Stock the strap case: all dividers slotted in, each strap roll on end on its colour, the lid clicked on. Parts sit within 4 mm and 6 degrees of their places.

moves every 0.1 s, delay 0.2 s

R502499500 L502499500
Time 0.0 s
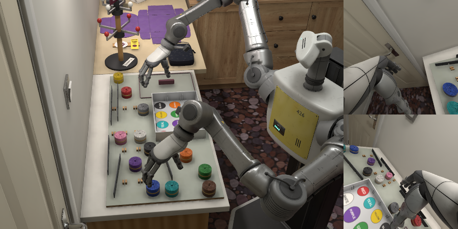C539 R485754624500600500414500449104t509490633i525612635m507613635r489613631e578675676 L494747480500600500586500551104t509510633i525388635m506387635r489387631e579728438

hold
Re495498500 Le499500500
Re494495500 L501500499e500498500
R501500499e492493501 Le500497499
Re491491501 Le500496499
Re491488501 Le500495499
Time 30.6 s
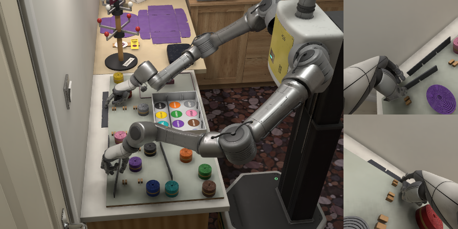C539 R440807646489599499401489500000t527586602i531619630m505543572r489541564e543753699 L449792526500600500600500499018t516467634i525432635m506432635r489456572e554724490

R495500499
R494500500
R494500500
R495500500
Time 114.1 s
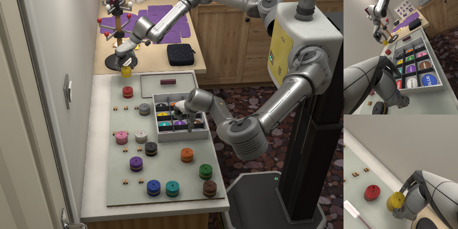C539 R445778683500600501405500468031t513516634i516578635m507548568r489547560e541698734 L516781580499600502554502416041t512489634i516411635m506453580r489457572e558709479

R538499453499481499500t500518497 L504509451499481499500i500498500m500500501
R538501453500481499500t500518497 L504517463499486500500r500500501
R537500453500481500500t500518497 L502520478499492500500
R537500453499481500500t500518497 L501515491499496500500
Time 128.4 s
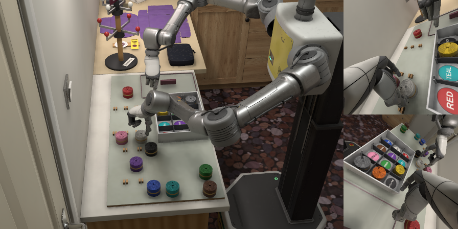C539 R478781657492595530496530405039t512512634i516589635m507547580r489544571e535698727 L468789584500600500579500438040t512488634i516411635m507453580r489456571e542716501

R459501511493523520500
R460504512493522519500
R462509511493521518500
R469515509493517516500
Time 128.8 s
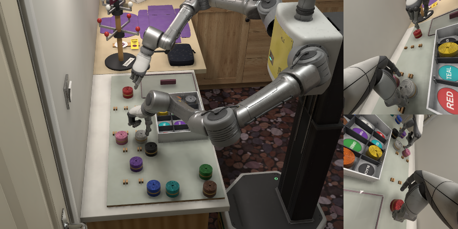C539 R460781661477593528459517410039t512512634i516589635m507547580r489544571e539704731 L468789583500600500579500438040t512488634i516411635m507453580r489456571e542716501

R481520505495511511500
R491518503498506506500
R498511500
hold
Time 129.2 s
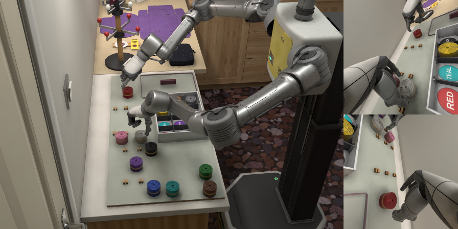C539 R448787665467591527439501421039t512512634i516589635m507547580r489544571e542718730 L468789584500600500579500438040t512488634i516411635m507453580r489456571e542716501

hold
hold
R501499499
hold
hold
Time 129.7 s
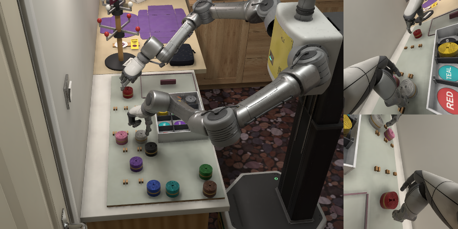C539 R448789665466590527438501421039t512512634i516589635m507547580r489544571e543722730 L468789584500600500579500438040t512488634i516411635m507453580r489456571e542716501

R501498499
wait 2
R501499499
Lt500501500i500502500
L501505499t501497500i500505500
L502511500i500505500
L502514500i500505500
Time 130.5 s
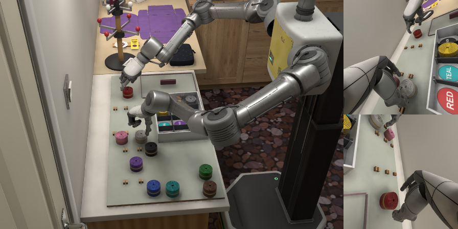C539 R448789665466590527438501421039t512512634i516589635m507547580r489544571e542722729 L468789584500600500579500438039t512488634i516411635m507453580r489456571e542716501

L502513500t500498500i500505500
L501508499t500498500i500505500
Lt500498500i499500500
Lt500501500i500501500
